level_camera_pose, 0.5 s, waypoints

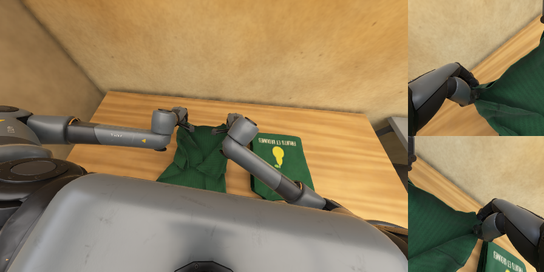R 119 549 325, 0 100 4, 14 -4 99, 0, tips 16 50 119, 25 58 124, 6 59 125, -13 52 121. L -99 552 360, 0 100 5, -13 5 -99, 0, tips 16 -47 120, 25 -59 124, 6 -58 124, -13 -53 121. Base. Head 9 62. Camera 733, 0 88 47, 100 0 0
R530637331500600504514496599000t500500500i500500500m500500500r500500500 L475638340500600505487505401000t500500500i500500500m500500500r500500500 B500500500 E500500

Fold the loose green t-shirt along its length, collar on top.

R525637331500600504510496599000t506524485i498479490m500487494 L470638337500600505491505401000t506472484i498522490m500510495 B506500483
